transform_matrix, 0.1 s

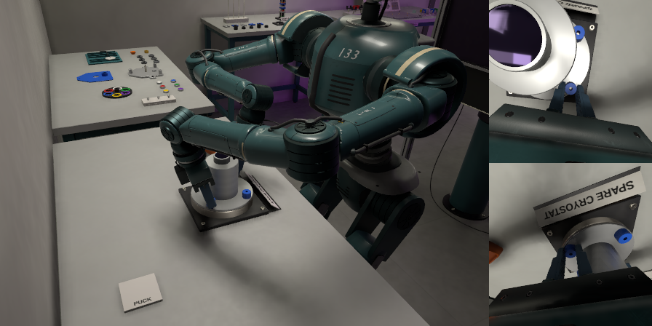R 344 -55 56, 29 -2 -96, 8 100 1, 20. L 443 38 55, -29 3 -96, 8 100 0, 21. Base. Camera 676 739 593, -36 -78 -51, -91 40 2
right matrix: -0.954 0.084 0.290 0.344 0.081 0.996 -0.019 -0.055 -0.290 0.005 -0.957 0.056; gripper: 0.020
left matrix: -0.955 0.082 -0.285 0.443 0.078 0.997 0.025 0.038 0.286 0.002 -0.958 0.055; gripper: 0.021
base: 0.000 0.000 0.000

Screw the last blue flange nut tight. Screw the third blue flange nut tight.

right matrix: -0.950 -0.125 0.287 0.345 -0.119 0.992 0.042 -0.057 -0.290 0.005 -0.957 0.055; gripper: 0.030
left matrix: -0.950 -0.127 -0.284 0.444 -0.122 0.992 -0.035 0.039 0.286 0.002 -0.958 0.055; gripper: 0.036
